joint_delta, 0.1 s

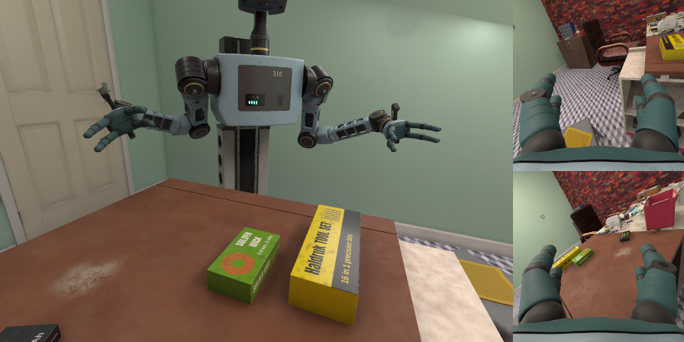R joints -51 -14 75 142 123 -59 45, 247 -434 187, 100 5 -7, 2 -91 -41, 112, tips 19 -66 131, 19 66 131, -19 66 131, -19 -66 131. L joints -33 11 51 131 98 -57 19, 392 393 147, 93 -33 -14, -35 -90 -24, 112, tips 19 66 131, 19 -66 131, -19 -66 131, -19 66 131. Torso joints 598. Camera 914 -361 282, -88 37 -31, 38 93 2

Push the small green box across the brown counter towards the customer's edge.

R496505507506503505511500 L500507504508497502515500 T484
